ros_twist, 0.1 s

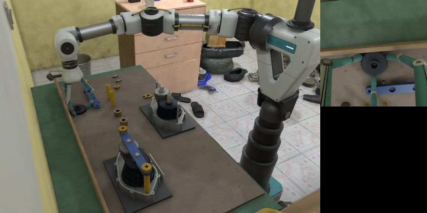R 718 -439 873, 0 0 -100, -63 -78 0, 69, tips 0 -41 199, 37 23 199, -33 19 199. Base. Camera 912 560 1563, -42 -70 -57, -86 51 1

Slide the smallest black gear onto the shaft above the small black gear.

twist: {linear: {x: 0.000, y: 0.000, z: 0.000}, angular: {x: 0.00, y: 0.00, z: 0.00}}
gripper: {position: 0.048}
thumb: {thumb_x: 0.000, thumb_y: 0.120, thumb_z: -0.060}
index: {index_x: -0.136, index_y: -0.083, index_z: -0.093}
middle: {middle_x: 0.134, middle_y: -0.080, middle_z: -0.093}
cmd_vel: {linear: {x: 0.000, y: 0.000}, angular: {z: 0.00}}
